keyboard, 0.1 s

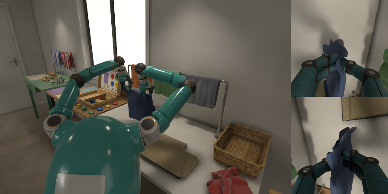R 18 411 1011, 20 95 24, -64 31 -70, 3, tips 0 -10 143, 12 9 144, -12 10 144. L -130 387 1145, 21 95 24, 63 -32 71, 0, tips 0 8 142, 12 -7 145, -12 -8 145. Base. Camera 695, 0 36 93, 100 0 0

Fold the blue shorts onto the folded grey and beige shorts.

R> x3
